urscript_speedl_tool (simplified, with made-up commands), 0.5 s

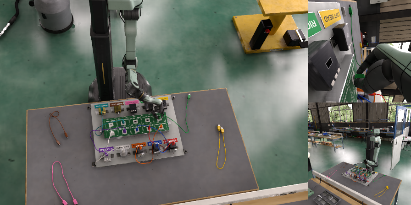R 180 1897 942, 27 66 -70, 96 -19 19, 0, tips 17 46 147, 21 77 150, 9 54 75, -14 51 68. Base. Camera 2754, 7 87 48, 100 -8 0

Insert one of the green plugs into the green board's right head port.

speedl(in_tool([0.008, -0.004, 0.011, 0.00, 0.00, 0.00]), a=5)
rq_move(255)
set_thumb([0.005, 0.034, -0.018])
set_index([0.007, -0.033, -0.019])
set_middle([0.000, 0.000, 0.002])
set_ring([0.000, 0.000, 0.000])
set_base([0.000, 0.000, 0.000])
